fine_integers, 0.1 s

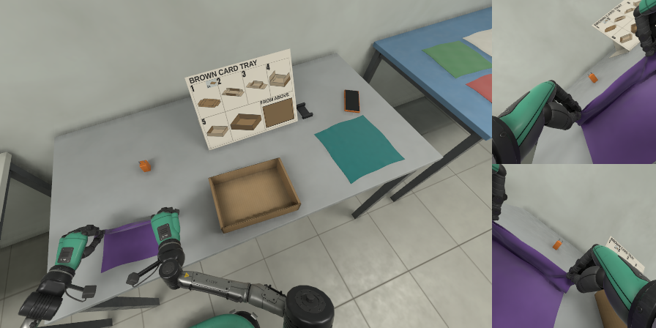R 542 -119 874, 57 1 -82, 82 2 57, 0, tips 12 46 121, 21 44 123, 2 51 128, -12 47 122, -28 49 109. L 569 91 872, 53 -20 -83, -77 29 -56, 0, tips 15 -38 124, 21 -50 126, 5 -49 126, -13 -47 121, -28 -49 109. Base. Camera 220 -313 1601, 49 -15 -86, -35 -94 -4
54180,-11881,87414,18539,19057,5874,0,1214,4640,12107,2106,4354,12321,227,5084,12761,-1240,4712,12190,-2784,4868,10924,56866,9079,87217,-15523,22338,-6968,0,1510,-3806,12419,2128,-5017,12561,501,-4866,12551,-1259,-4698,12149,-2798,-4869,10875,0,0,0

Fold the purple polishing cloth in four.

53252,-11680,86922,18262,18778,6226,4,2038,7844,10040,1758,2450,11121,573,3505,11817,-1240,4706,12191,-2779,4864,10925,55936,9257,86728,-15306,22020,-7449,0,2108,-7974,9930,1822,-2472,11208,496,-3495,11736,-1258,-4638,12147,-2781,-4950,10872,-2,7,-1
